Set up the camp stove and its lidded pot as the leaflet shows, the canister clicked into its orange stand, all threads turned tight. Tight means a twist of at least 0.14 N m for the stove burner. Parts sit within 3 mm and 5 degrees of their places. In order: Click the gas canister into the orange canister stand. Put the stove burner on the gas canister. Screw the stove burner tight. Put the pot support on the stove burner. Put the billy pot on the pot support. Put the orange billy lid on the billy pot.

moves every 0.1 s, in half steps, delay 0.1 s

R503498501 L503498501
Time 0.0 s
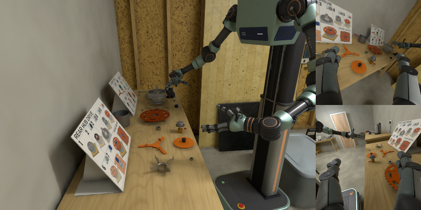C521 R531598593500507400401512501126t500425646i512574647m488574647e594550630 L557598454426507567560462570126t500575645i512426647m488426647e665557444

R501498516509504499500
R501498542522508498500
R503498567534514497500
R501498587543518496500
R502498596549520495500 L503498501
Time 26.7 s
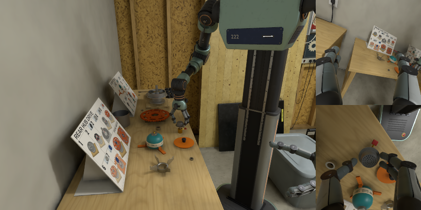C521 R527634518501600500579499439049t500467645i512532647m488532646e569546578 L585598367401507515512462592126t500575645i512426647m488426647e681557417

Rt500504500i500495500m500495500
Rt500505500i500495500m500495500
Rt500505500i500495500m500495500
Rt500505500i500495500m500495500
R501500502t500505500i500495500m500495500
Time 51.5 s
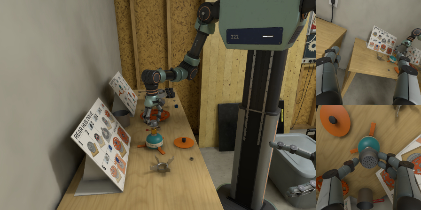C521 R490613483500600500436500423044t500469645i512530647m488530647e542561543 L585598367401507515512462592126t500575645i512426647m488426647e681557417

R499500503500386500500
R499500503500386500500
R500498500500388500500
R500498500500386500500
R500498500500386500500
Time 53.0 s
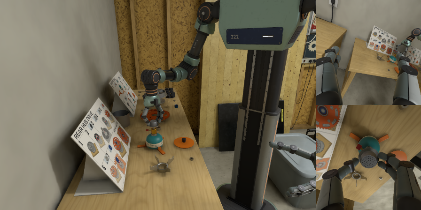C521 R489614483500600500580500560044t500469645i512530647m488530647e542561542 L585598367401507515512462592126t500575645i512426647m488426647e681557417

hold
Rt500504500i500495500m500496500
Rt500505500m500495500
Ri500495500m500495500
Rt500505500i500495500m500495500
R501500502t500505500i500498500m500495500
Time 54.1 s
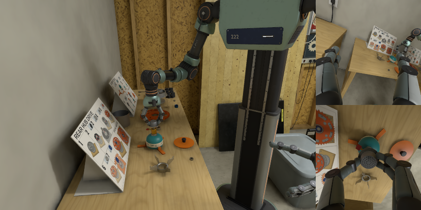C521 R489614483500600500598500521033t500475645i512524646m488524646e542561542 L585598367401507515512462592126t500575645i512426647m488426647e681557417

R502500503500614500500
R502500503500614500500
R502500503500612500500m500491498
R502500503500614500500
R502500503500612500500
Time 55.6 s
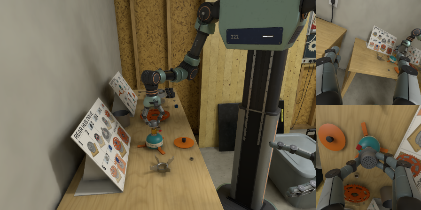C521 R489614483500600501403500477032t500475645i512524646m488524646e542561542 L585598367401507515512462592126t500575645i512426647m488426647e681557417

R502500499498614501500
R502500499498612501500
R500500500500612500500
R500500500500612500500
R500500500500612500500
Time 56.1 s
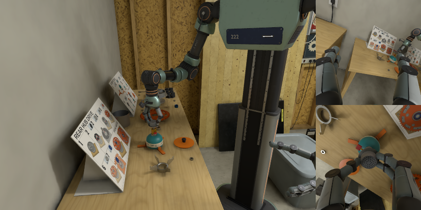C521 R489614483500600500432500573032t500475645i512524646m488524646e542561542 L585598367401507515512462592126t500575645i512426647m488426647e681557417

R500500500500612500500
R500500500500614500500
R500500500498614501500
R499500503498606501500
R499500503500568500500
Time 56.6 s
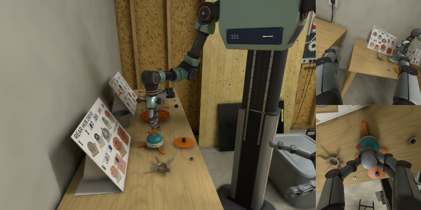C521 R489614483500600500528500596032t500475645i512524646m488524646e542561542 L585598367401507515512462592126t500575645i512426647m488426647e681557417

R501500502500526500500
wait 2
R501498502500498500500t500510497i500492498m500493498
R501496502t500503499i500497499m500498499
Rt500499500i500501500m500501500
R501494502501492502500t500498500i500502500m500502500
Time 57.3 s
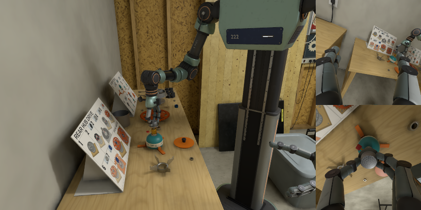C521 R489614483500600500547500589033t500475645i512524646m488524646e542561542 L585598367401507515512462592126t500575645i512426647m488426647e681557417

R501494502501454502500t500497500i500503500m500503500
R503496501500412500500t500497500i500503500m500504500
R503498501500390500500i500503500
R503498501500386500500t500498500
R501498502500386500500
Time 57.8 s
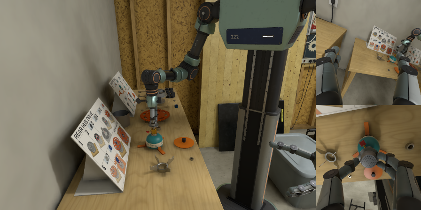C521 R489613483500600500494500600041t500471645i512528646m488528646e542561542 L585598367401507515512462592126t500575645i512426647m488426647e681557417

R502498503499384498500i500501500m500501500
R502498503499388498500
R502500503500386500500
R502500503498388501500
R502498503500386500500
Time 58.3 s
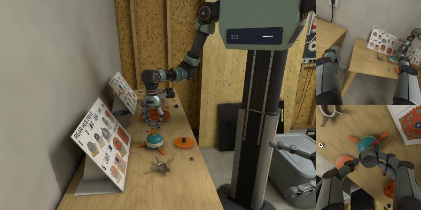C521 R490614483500600500411500545043t500469645i512530646m488530646e542561542 L585598367401507515512462592126t500575645i512426647m488426647e681557417

R499498503500386500500
R499498503500388500500
R499498503500384500500
R499498503500384500500
R499498503500388500500
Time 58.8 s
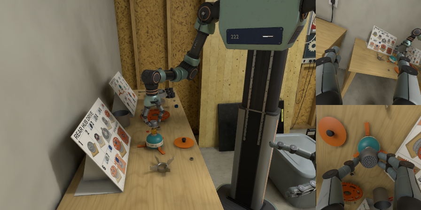C521 R490613483500600500423500436043t500469645i512530646m488530646e542561543 L585598367401507515512462592126t500575645i512426647m488426647e681557417

R499498503500386500500
R499498503500386500500
R499498503500384500500
R501498502500386500500
R500500500500388500500
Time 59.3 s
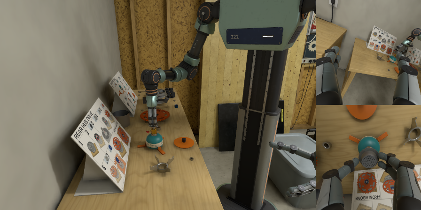C521 R489613484500600500507500400043t500469645i512530646m488530646e542560543 L585598367401507515512462592126t500575645i512426647m488426647e681557417

R500500500500386500500
R500498500500396500500
R501498502500432500500
hold
hold
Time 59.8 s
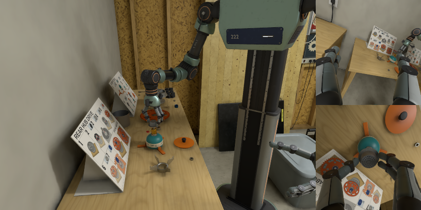C521 R489613483500600500584500446043t500469645i512530646m488530646e542561542 L585598367401507515512462592126t500575645i512426647m488426647e681557417

hold
Rt500504500i500495500m500495500
hold
Rt500504500
Rt500504500i500495500m500495500
R501502502t500501500i500495500m500499500
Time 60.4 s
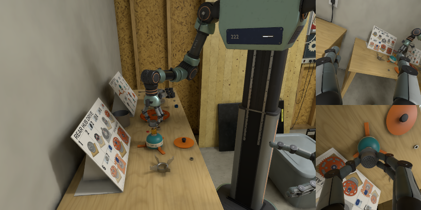C521 R489614483500600500584500445036t500473645i512526647m488526646e542561542 L585598367401507515512462592126t500575645i512426647m488426647e681557417

R501504502500508500500t500502500i500498500m500499500
R501504502500548500500t500507498i500496499m500495499
R501500502500592500500t500510497i500495498m500493498
R501500502500614500500
R501500502500618500500i500493498m500492498
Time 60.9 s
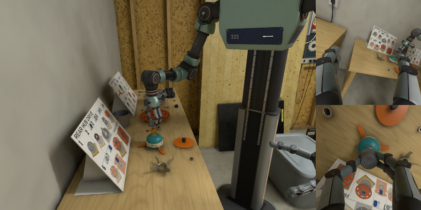C521 R489614483500600501552500415033t500474645i512524646m488525646e542561542 L585598367401507515512462592126t500575645i512426647m488426647e681557417

R501498502500620500500t500510497i500492498
R501498502500618500500t500512497i500491498m500491498
R501498502500620500500
R501498502500616500500t500513496m500490497
R501500502500618500500
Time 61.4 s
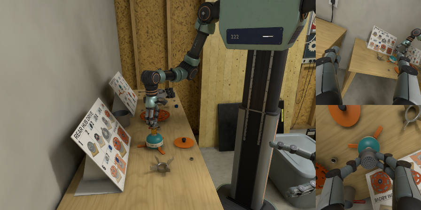C521 R489614483501600500448500414032t500475645i512524646m488525646e542561542 L585598367401507515512462592126t500575645i512426647m488426647e681557417

R501500502501618502500
R503498501501616502500
R503498501500608500500
R501500502498570501500
R501500502498528501500
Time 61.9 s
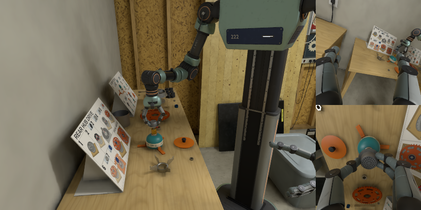C521 R489614483500600500400500499032t500475645i512524646m488525646e543561542 L585598367401507515512462592126t500575645i512426647m488426647e681557417

R502498503
hold
R501500502500502500500t500515496i500488497m500488497
R501500502500516500500t500520493i500485495m500484495
R501500502500530500500i500484495m500483495
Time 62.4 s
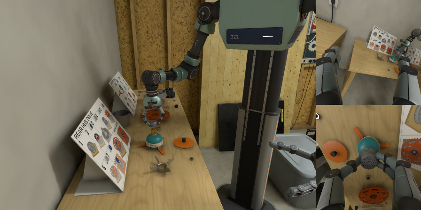C521 R489614483500600500400500506032t500475645i512524646m488524646e543561543 L585598367401507515512462592126t500575645i512426647m488426647e681557417

R501502502500538500500t500521492i500483495m500482495
R501502502500540500500
R501502502500538500500
R501500502500538500500
R503502501499540498500
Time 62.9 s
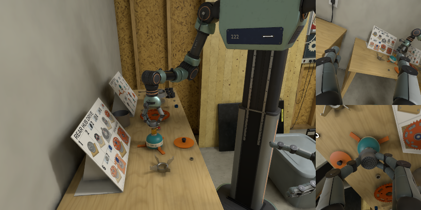C521 R489614483499600500410499543031t500476645i512523646m488524646e543561542 L585598367401507515512462592126t500575645i512426647m488426647e681557417

R503502501499538498500
R501502502500538500500
R503502501500538500500
R503502501500530500500
R503500501499518498500
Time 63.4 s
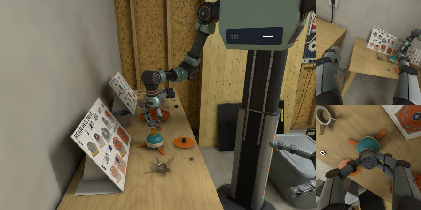C521 R489614483499600500427500568031t500476645i512523646m488524646e543561542 L585598367401507515512462592126t500575645i512426647m488426647e681557417

R501502502499514498500
R501502502500514500500
R501502502500514500500
R501500502500514500500
R501502502500514500500
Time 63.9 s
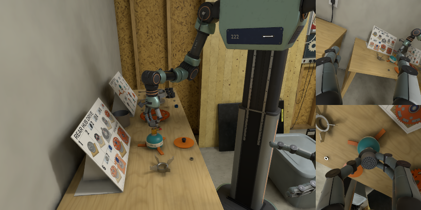C521 R489614483500600500436500577031t500476645i512523646m488524646e543561542 L585598367401507515512462592126t500575645i512426647m488426647e681557417

R501502502499514498500
R501500502499514498500
R501498502501496502500
hold
hold
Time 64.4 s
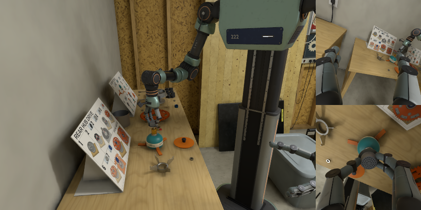C521 R489614483499600501439499580031t500476645i512523646m488524646e543561541 L585598367401507515512462592126t500575645i512426647m488426647e681557417

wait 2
Rt500513496i500490497m500489497
Rt500502500i500498500m500498500
Rt500499500i500501500m500501500
Rt500498500i500502500m500502500
Rt500497500i500503500m500503500
R501496502t500494500i500507500m500506500
R501474502t500485500i500515500m500514500
R501450497500496500500t500483500i500518500m500517500
R496438472498486501500
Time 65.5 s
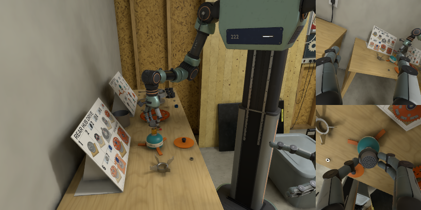C521 R489611483499600501439499579054t500464646i512535647m488535647e541560542 L585598367401507515512462592126t500575645i512426647m488426647e681557417

R491444442497474502500
R493474412497462502500
R499516398497456502500i500501500
R507546393494456499500
R515560400492458495500
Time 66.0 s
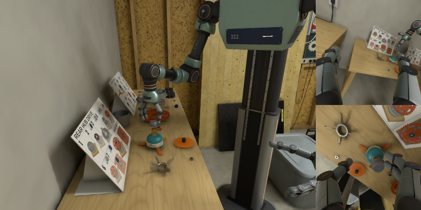C521 R488604466498600498421500561074t500454645i512545647m488545647e542563524 L585598367401507515512462592126t500575645i512426647m488426647e681557417

R524566411492462495500
R530570417492466498500
R535570428493474504500
R539566439495482508500
R532560461497488509500
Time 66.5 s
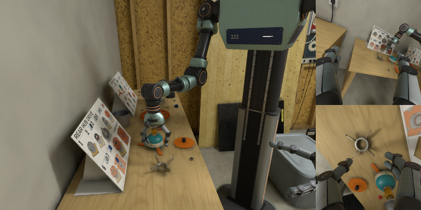C521 R494622441502600493405504532074t500454645i512545647m488545647e548561503 L585598367401507515512462592126t500575645i512426647m488426647e681557417

R518550484
R508528497
R501508502498500501500
hold
hold
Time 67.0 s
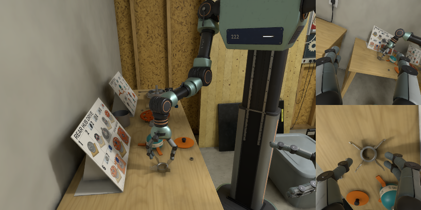C521 R498633435498600491403501526074t500454645i512545647m488545647e551561498 L585598367401507515512462592126t500575645i512426647m488426647e681557417

R500516504501498502500t500504500i500496500m500496500
R500534504t500505500i500495500m500495500
R500544504500496500500t500505500
R500544504t500505500i500495500m500495500
R500542504t500505500i500495500m500495500
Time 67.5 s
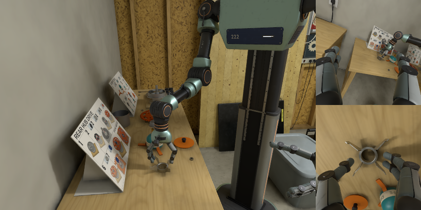C521 R498641435498600492403500524065t500459645i512541647m488541647e550560497 L585598366401507515512462592126t500575645i512426647m488426647e681557417

R499534503t500505500i500495500m500495500
R501518502t500505500i500495500m500495500
Rt500505500i500495500m500495500
Rt500499500i500495500m500495500
Rt500498500i500494500m500495500
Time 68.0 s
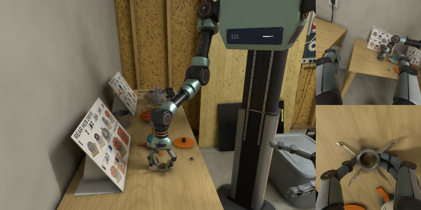C521 R498646435498600492403500524052t500465646i512534647m488535647e548559496 L585598367401507515512462592126t500575645i512426647m488426647e681557417

Ri500499500m500495500
Rm500495500
Rm500494500
R502500503500498500500t500501500i500499500m500499500
Rt500510498i500492498m500493498
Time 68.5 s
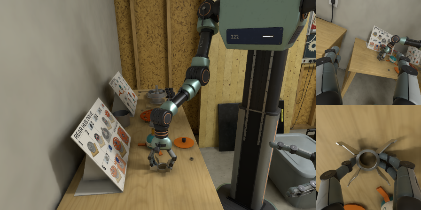C521 R498646436498600492403500524051t500463646i512532647m488530647e548559496 L585598367401507515512462592126t500575645i512426647m488426647e681557417

Rt500520495i500485496m500487496
R499498503t500525493i500481495m500481495
Rm500482495
Rt500524493i500480495m500481495
R498494501
R499474503
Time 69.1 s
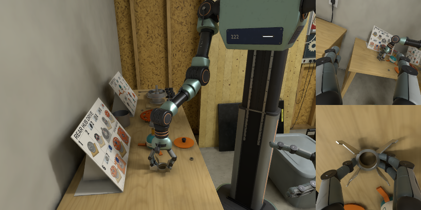C521 R498647436498600492403500523046t500466645i512529646m488528646e548559496 L585598367401507515512462592126t500575645i512426647m488426647e681557417

R498450504
R489428509498504501500
R479416518500508500500
R459418536500514500500
R445422554500522500500
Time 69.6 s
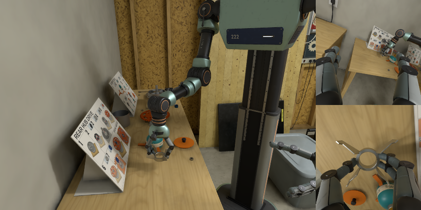C521 R493628439497600491404499529046t500466645i512529646m488528646e549561502 L585598367401507515512462592126t500575645i512426647m488426647e681557417

R453424568500528500500
R471424573499528498500
R491422579501530497500
R502422584502530499500
R506432591500530500500
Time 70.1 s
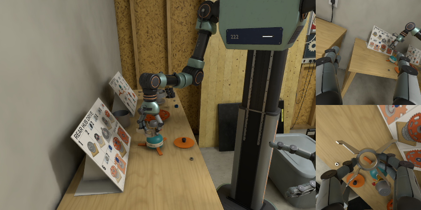C521 R486610457495600492414500551045t500466645i512529646m488528646e545563516 L585598367401507515512462592126t500575645i512426647m488426647e681557417

R506446598500528500500
R509474596502522499500
R511500588502518499500
R510522560500512500500
R508532535
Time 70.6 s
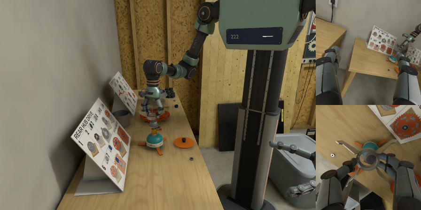C521 R489602481493600494427499568045t500466645i512529646m488528646e541560544 L585598367401507515512462592126t500575645i512426647m488426647e681557417

R504522514
hold
hold
hold
R501498502499502498500
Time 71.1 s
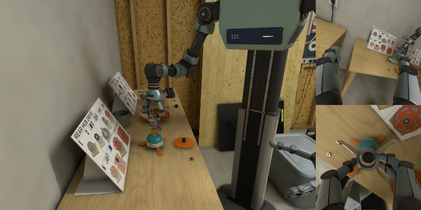C521 R489606483493600494427499569045t500466645i512529646m488528646e542558550 L585598366401507515512462592126t500575645i512426647m488426647e681557417

R501500502499510498500
R501502502501516497500
R502504503501518497500
R502504503499518498500
R502504503500514500500
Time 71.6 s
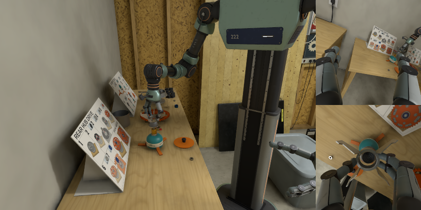C521 R489607483495600494436501576045t500466645i512529646m488528646e541559549 L585598367401507515512462592126t500575645i512426647m488426647e681557417

R502504503500510500500
R501506502500506500500
R501508502
R501508502
R501510502
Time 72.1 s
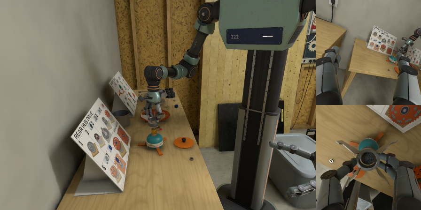C521 R489610484494600495441501581045t500466645i512529646m488528646e543559548 L585598367401507515512462592126t500575645i512426647m488426647e681557417

R501510502
R501510502
R501510502
R501508502
R501506502
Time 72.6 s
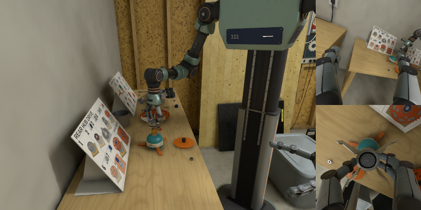C521 R490613484495600495441501581046t500466645i512529646m488528646e544560548 L585598367401507515512462592126t500575645i512426647m488426647e681557417

R501504502
R501504502
hold
R500502500
R500504500
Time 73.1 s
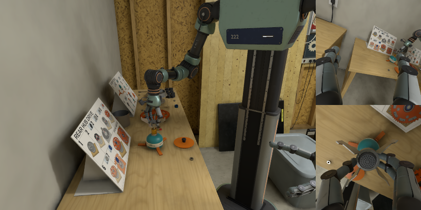C521 R489614484494600495441501581046t500466645i512529646m488528646e544560547 L585598367401507515512462592126t500575645i512426647m488426647e681557417

R501504502
R501506502
R500498500
hold
hold
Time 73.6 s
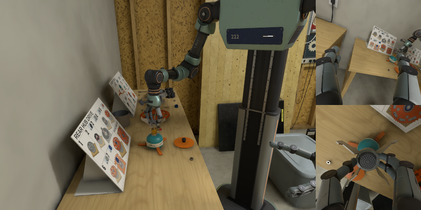C521 R489614484494600495441501581045t500466645i512529646m488528646e544560547 L585598367401507515512462592126t500575645i512426647m488426647e681557417

R501500502
hold
hold
Rt500514497i500489498m500489498
Rt500501500i500499500m500499500
Rt500499500i500501500m500501500
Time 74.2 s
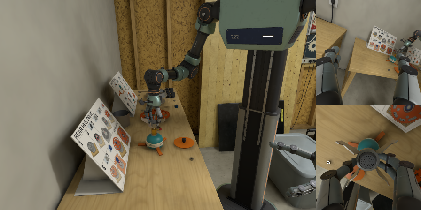C521 R489614484494600495441501581046t500466645i512530646m488529646e544560547 L585598367401507515512462592126t500575645i512426647m488426647e681557417

Rt500498500i500503500m500502500
Rt500497500i500503500m500503500
R501494502t500493500i500509500m500510500
R501472502t500485500i500516500m500518500
R499444503t500479500i500522500m500524500
R487422513497498502500t500476500i500526500m500526500
